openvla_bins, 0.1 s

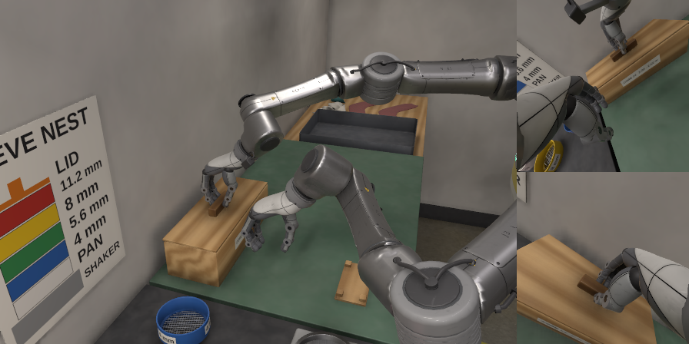R -103 74 1145, -4 89 45, -94 -20 29, 16, tips 16 33 134, 26 65 135, 7 65 134, -11 66 131. L 30 155 963, 1 89 45, 94 15 -32, 40, tips 14 -22 134, 25 -79 136, 7 -79 135, -11 -80 131. Base. Camera 710, -2 -89 -45

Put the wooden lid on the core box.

128 128 129 128 128 128 3 127 122 131 128 132 130 129 130 129 128 128 128 128 128 128 128 128 128 100 128 128 128 128 128 128 128 128 128 128 128 128 128 128 128
